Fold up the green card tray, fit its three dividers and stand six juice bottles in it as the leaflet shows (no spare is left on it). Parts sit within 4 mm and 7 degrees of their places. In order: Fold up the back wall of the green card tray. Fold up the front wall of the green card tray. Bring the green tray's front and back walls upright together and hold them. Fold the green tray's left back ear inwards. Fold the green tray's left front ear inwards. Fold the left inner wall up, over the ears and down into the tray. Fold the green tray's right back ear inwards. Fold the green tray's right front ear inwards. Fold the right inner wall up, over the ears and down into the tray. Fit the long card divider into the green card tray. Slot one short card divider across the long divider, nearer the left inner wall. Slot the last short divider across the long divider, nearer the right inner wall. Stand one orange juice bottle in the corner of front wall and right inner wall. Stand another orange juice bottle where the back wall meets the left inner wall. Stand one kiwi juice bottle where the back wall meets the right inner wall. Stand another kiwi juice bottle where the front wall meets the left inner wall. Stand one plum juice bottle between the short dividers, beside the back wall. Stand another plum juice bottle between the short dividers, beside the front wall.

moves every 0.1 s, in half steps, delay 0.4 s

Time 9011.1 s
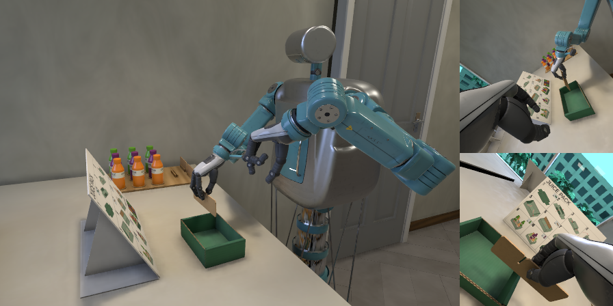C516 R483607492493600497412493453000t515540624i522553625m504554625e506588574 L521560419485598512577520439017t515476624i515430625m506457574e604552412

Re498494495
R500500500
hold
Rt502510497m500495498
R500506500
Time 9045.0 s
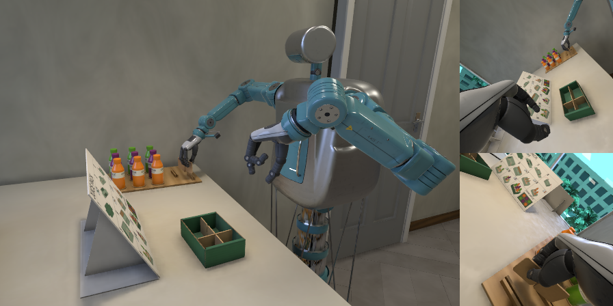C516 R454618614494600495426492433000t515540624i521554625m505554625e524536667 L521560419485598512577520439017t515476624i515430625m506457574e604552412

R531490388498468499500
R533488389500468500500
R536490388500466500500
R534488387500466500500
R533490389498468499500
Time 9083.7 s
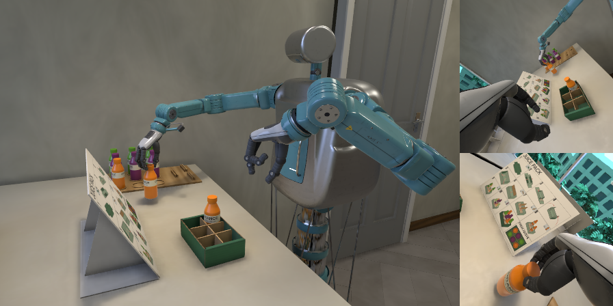C516 R426600547500600500437500422024t515526624i521566626m504563625e484548624 L521560419485598512577520439017t515476624i515430625m506457574e604552412

R565480407498484499500
R566478408500484500500e490488435
R565478410500484500500e492486431
R564478409500484500500e497488427
R565482407500484500500e501492422
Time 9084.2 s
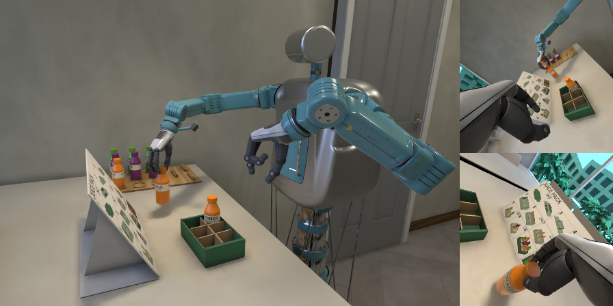C516 R443594523500600500448500415024t515526624i521566626m504563625e481546612 L521560419485598512577520439017t515476624i515430625m506457574e604552412

R565484407500486500500e505492418
R566490408500486500500e510496418
R566494408498484499500e516498414
R567496406498484499500e523498413
R567496406499484502500e531496412
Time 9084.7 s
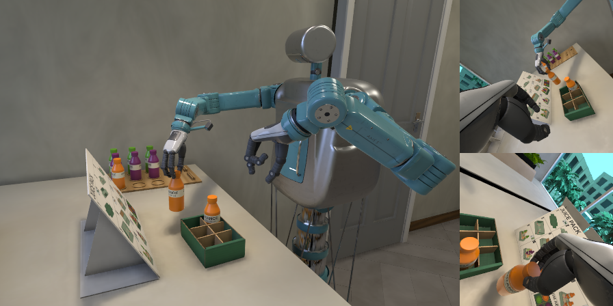C516 R460589499500600500461500408024t515526624i521566626m504563625e479544593 L521560419485598512577520439017t515476624i515430625m506457574e604552412

R566496408499484502500e535492412
R565496412498486499500e539478414
R554498424498488499500e539480428
R539496444499492502500
R522498469499494502500
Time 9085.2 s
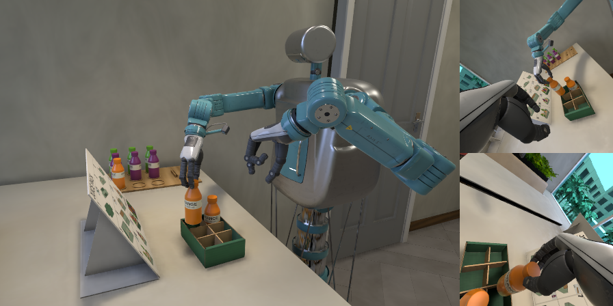C516 R478588474500600500474500403024t515526624i521566626m504563625e484543570 L521560419485598512577520439017t515476624i515430625m506457574e604552412

R510498489
hold
hold
hold
R498510499499500497500
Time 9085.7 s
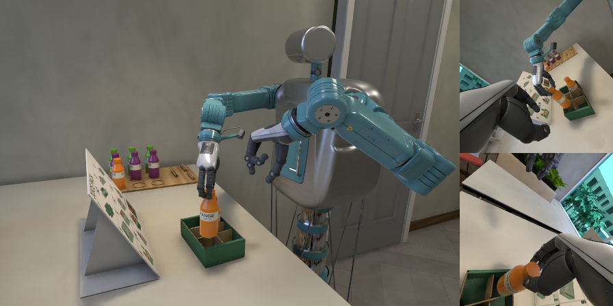C516 R490587457500600500484500401024t515526624i521566626m504563625e493540553 L521560419485598512577520439017t515476624i515430625m506457574e604552412

R498522499500500496500
R498528499
R498530499
R500536500
R500542500
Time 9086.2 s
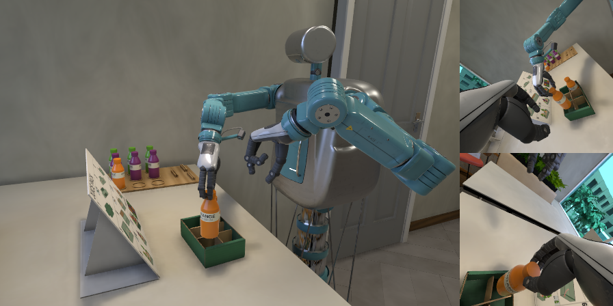C516 R490588457500600500484500401024t515526624i521566626m504563625e493541553 L521560419484598512577520439017t515476624i515430625m506457574e604552412

R500546500
R500546500
R502538501
R502526501
R500514500
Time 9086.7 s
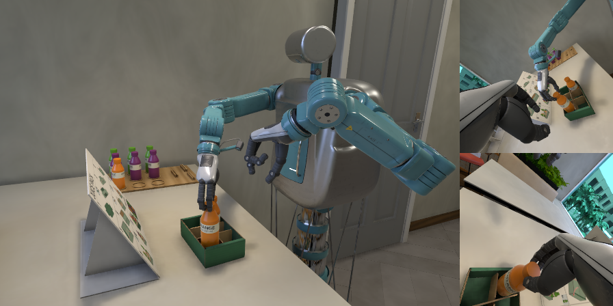C516 R490596456502600500484500401024t515526624i521566626m504563625e494546553 L521560419485598512577520439017t515476624i515430625m506457574e604552412

hold
hold
hold
R500502500t500509498i500493498m500498499
Rt499500500i500499500m500499500
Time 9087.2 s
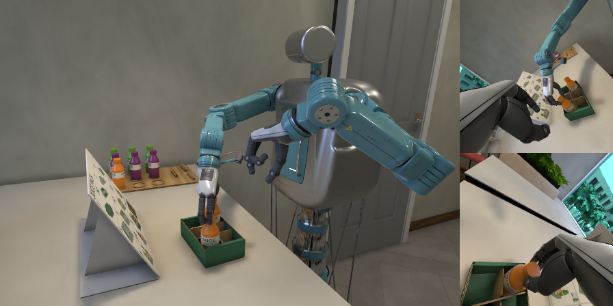C516 R490606456502600500484500401024t515526624i521566626m504563625e496551552 L521560419484598512577520439017t515476624i515430625m506457574e604552412

Rt500499500i500501500m500501500
Rt500499500i500502500m500502500
Rt500499500i500503500m500503500
Rt500498500i500503500m500503500
Rt500492500i500508500m500510500
Rt500487499i500511499m500514500
Rt500491500i500510500
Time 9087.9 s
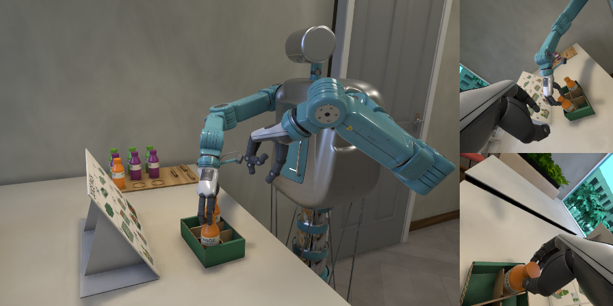C516 R490606456502600500484500401027t515523625i521567626m504564625e496551552 L521560419484598512577520439017t515476624i515430625m506457574e604552412

Rt500496500
Ri500502500
Rt500501500
hold
Rm501500500
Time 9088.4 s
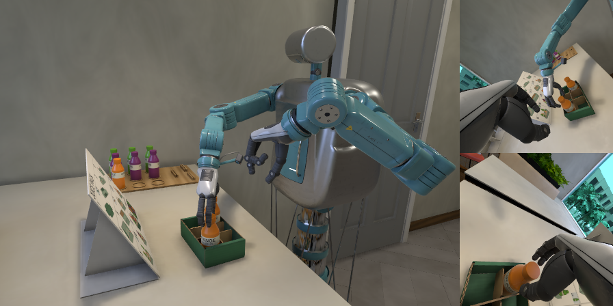C516 R490606456502600500484500401050t515513624i521578625m504578625e496551552 L521560419484598512577520439017t515476624i515430625m506457574e604552412

R500490500
R500470500
R496460507500502500500
R489466521500506500500e479474521
R478480545500512500500
R465490570500516500500
R458496588501518498500
R452496599501520498500
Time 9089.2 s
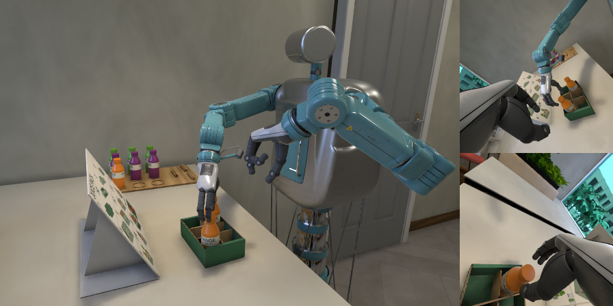C516 R490601457502600500484500401052t515513624i521580625m504580625e494549553 L521560419484598512577520439017t515476624i515430625m506457574e604552412

R451496603503522499500e463490596
R450498605502526501500e471488597
R448500604502528501500e478492597
R450500605501526498500e486496594
R450500605501524498500e493496595
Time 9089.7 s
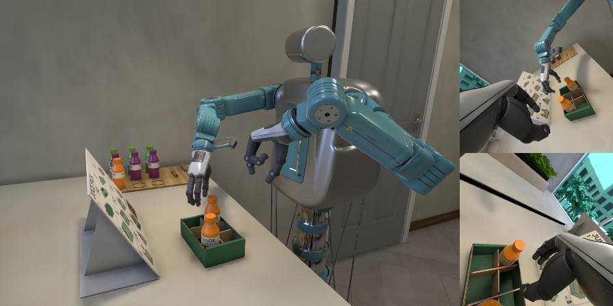C516 R482598473502600499472500404052t515513624i521580625m504580625e484546572 L521560419484598512577520439017t515476624i515430625m506457574e604552412

R450498605502524501500
R448500604502526501500
R448498604501524498500
R450500605501524498500
R450500605502524501500e520488580
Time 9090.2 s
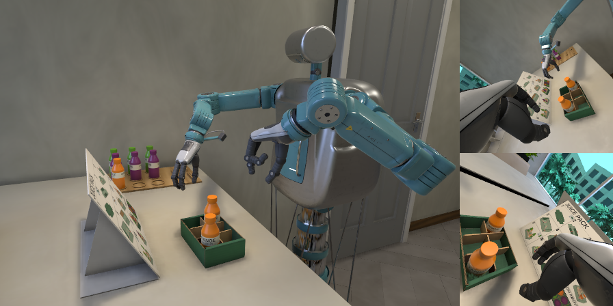C516 R468598503501600499449500414052t515513624i521580625m504580625e479544597 L521560419484598512576520439017t515476624i515430625m506457574e604552412

R451500603502524501500
R448498604502524501500
R450500605501526498500
R448498604500526500500
R451498603502524501500
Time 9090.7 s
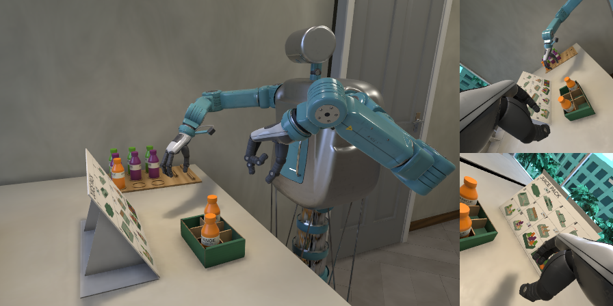C516 R454598531501600499431500428052t515513624i521580625m504580625e482544621 L521560419484598512577520439017t515476624i515430625m506457574e604552412

R451500603502524501500e529488548
R450500605500524500500e530484547
R447498605500524500500e530488542
R450498605502526501500
R451498603502526501500
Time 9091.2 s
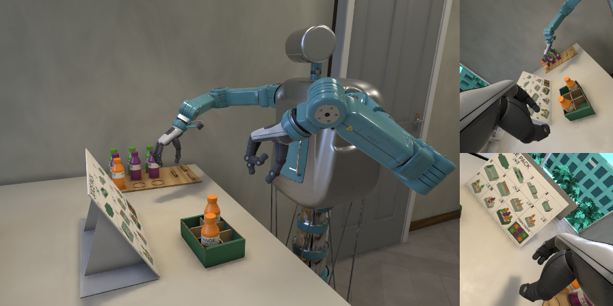C516 R441597558501600500416500445052t515513624i521580625m504580625e491542638 L521560419484598512577520439017t515476624i515430625m506457574e604552412

R450500605500526500500
R448500604500526500500
R448498604502526501500
R450498605502524501500
R450500605502522501500
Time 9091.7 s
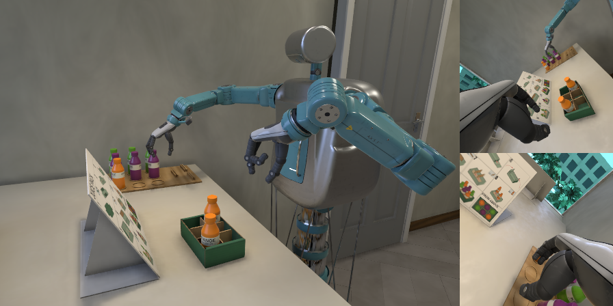C516 R429597583500600500407500463052t515513624i521580625m504580625e498540649 L521560419484598512576520439017t515476624i515430625m506457574e604552412

R450500605500524500500
R451500603500524500500e495496493
R450500600502524501500e489496486
R457500586501522503500
R469502565502516501500
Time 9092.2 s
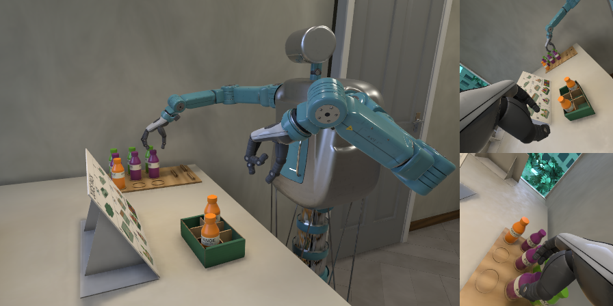C516 R415597613501600500401501487052t515513624i521580625m504580625e501540652 L521560419484598512577520439017t515476624i515430625m506457574e604552412

R480502539502508501500
R492502516502504501500
hold
hold
hold
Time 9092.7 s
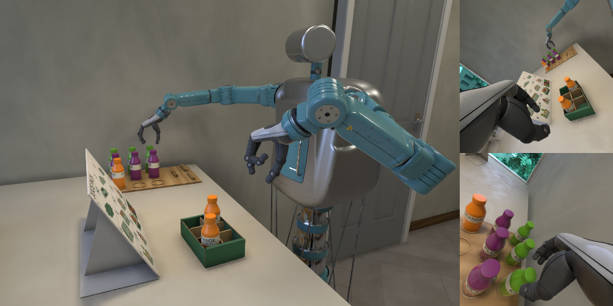C516 R403597636501600499400501507052t515513624i521580625m504580625e498540648 L521560419484598512577520439017t515476624i515430625m506457574e604552412

R498516499t500505500i500495500m500495500
R498530499
R498538499t500505500i500495500
R500534500t500504500i500495500m500495500
R500522500t500504500i500495500
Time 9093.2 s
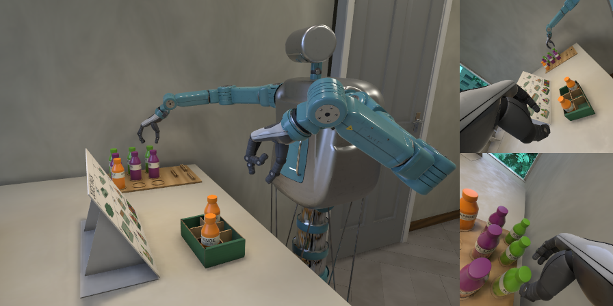C516 R402597639500600500400500508052t515513624i521580625m504580625e498540648 L521560419484598512577520439017t515476624i515430625m506457574e604552412

Rt500504500i500495500m500496500
Rt500504500i500495500m500496500
Rt500504500i500495500m500496500
Rt500504500i500495500m500496500
Rt500505500i500495500m500496500
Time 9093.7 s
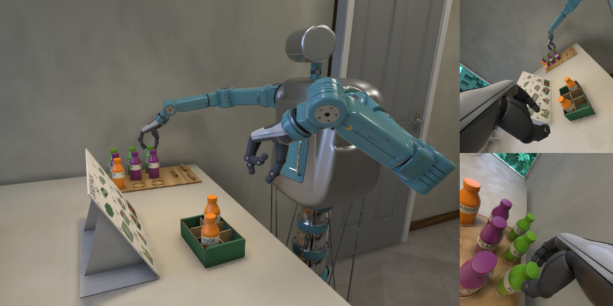C516 R402605638500600500400500508038t515519624i521573625m505573625e497543646 L521560419485598512577520439017t515476624i515430625m506457574e604552412

Rt500500499i499500500m500496500
Rt500499500i500501500m500496500
Rm500496501
Rm500495500
Rt500504499i500497499m500500499
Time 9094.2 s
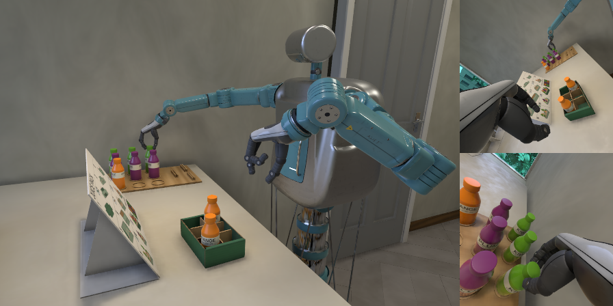C516 R402605638500600500400500508028t515524625i521567626m505567625e497543646 L521560419484598512577520439017t515476624i515430625m506457574e604552412

Rt501509498i500494498m500499498
Rt501510498i500494499
Ri500494499m500497499
Rt501510498i499493498
Rt501512498i499491498m500496499
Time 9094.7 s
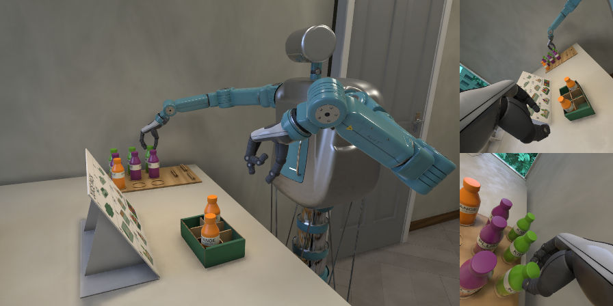C516 R402605638500600500400500508027t515523624i521567625m505563625e497543646 L521560419485598512577520439017t515476624i515430625m506457574e604552412

hold
hold
Rt501512497
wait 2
R501480498
R503454495
R507424486500498500500t501513497i500490497
R512404477500494500500t501515497i499489497m500496499
R514392471500494500500t501517496i499488496m500495498
R513390469500494500500t501517495i499487496e507464508
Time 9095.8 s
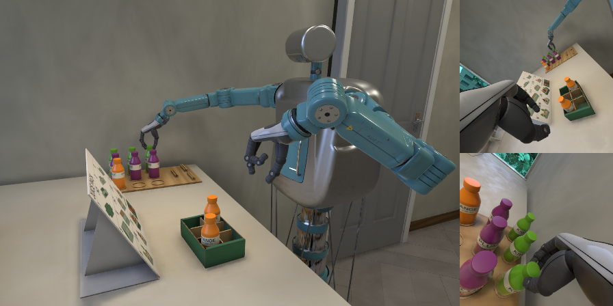C516 R402604638500600500400500508024t515525624i521566626m504563625e497543647 L521560419485598512577520439017t515476624i515430625m506457574e604552412

R516404463500494500500e506470505
R521422454498492499500e501474503
R529450438499488497500
R537472422501484498500
R545490406500482500500
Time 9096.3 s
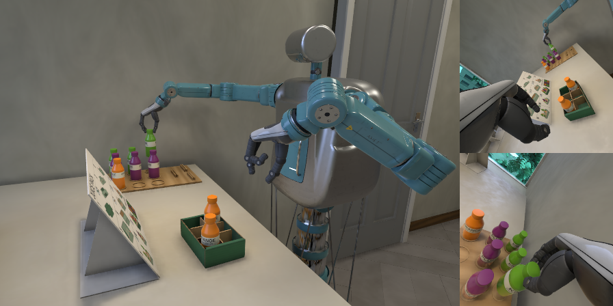C516 R405580633500600500400500505024t515525624i521566625m504563625e499535650 L521560419485598512577520439017t515476624i515430625m506457574e604552412

R548498399500482500500
R549504397498480499500
R550506395498478499500
R550510395498478499500
R550510395500478500500e481496479
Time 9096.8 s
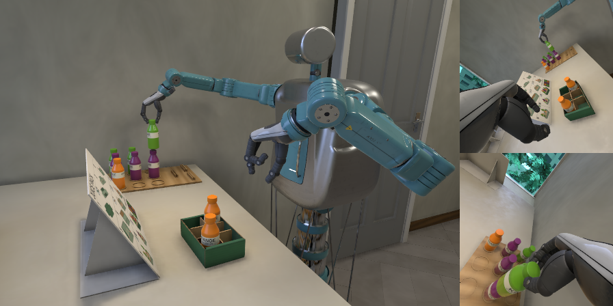C516 R413568615500600501400500493024t514525624i521566625m504563625e501532651 L521560419485598512576520439017t515476624i515430625m506457574e604552412

R550508395500478500500e478492473
R549506397498480499500
R549510397499480497500
R549510397501480498500
R548508395500480500500
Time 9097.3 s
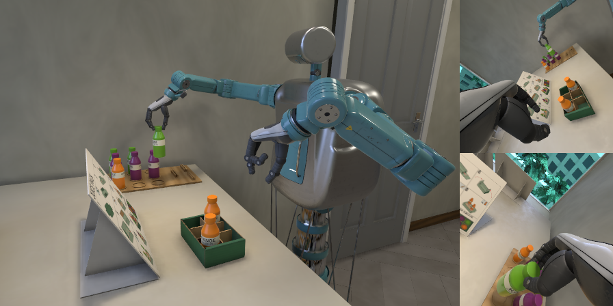C516 R426570588500600500403500474024t514525624i521566625m504563625e498532648 L521560419485598512577520439017t515476624i515430625m506457574e604552412

R550508395498478499500e468498448
R550508395498478499500e467498441
R549508397500480500500e469500437
R549508397500480500500e471498429
R549508397498480499500e474498427
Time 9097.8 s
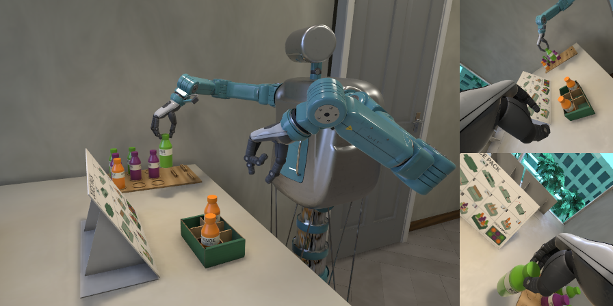C516 R439573560500600501410500457024t514525624i521566625m504563625e490532638 L521560419485598512577520439017t515476624i515430625m506457574e604552412

R550510395498480499500e477502421
R550510395500480500500e480504419
R549508397499480502500e486502417
R549508397499480502500e491504411
R552508396500480500500e497504409
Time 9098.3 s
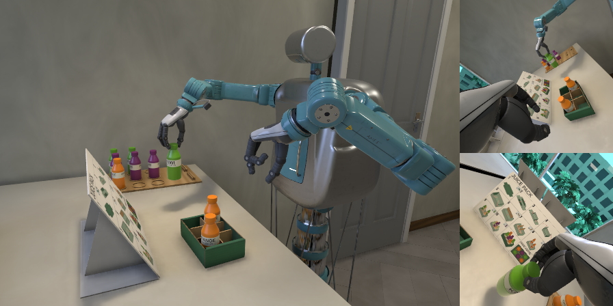C516 R451575536500600501418500442024t514525624i521566625m504563625e482532620 L521560419485598512577520439017t515476624i515430625m506457574e604552412

R550508395498478499500e502504407
R548508399498480499500
R545508406499482502500
R538506425499484502500
R526502448498488499500
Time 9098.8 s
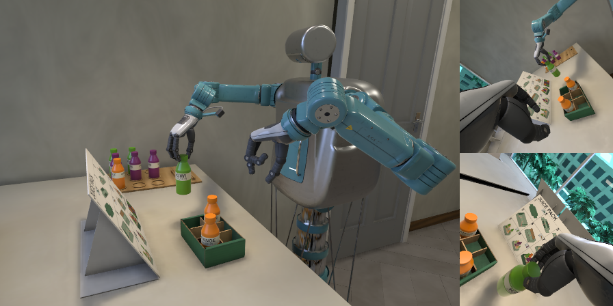C516 R465578506500600501431500427024t514525624i521566625m504563625e478533597 L521560419485598512577520439017t515476624i515430625m506457574e604552412

R513500475t502517496m500496499
hold
R500498500499500502500
hold
hold
